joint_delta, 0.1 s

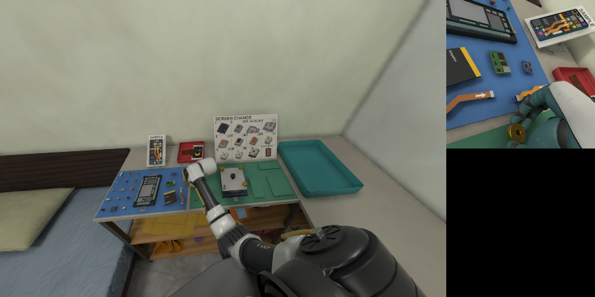R joints 24 -4 82 8 -69 -20, 569 -167 23, 0 0 -100, 94 33 0, 18, tips 14 29 124, 24 61 126, 6 63 125, -10 41 58, -21 40 53. Torso joints 388. Base. Head -32 40. Camera 72 -47 695, 64 -40 -65, -52 -85 1

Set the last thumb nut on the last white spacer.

R480555574600424432485t501510497i499494498m500496499r499501499l500500499 B500500500 E501500
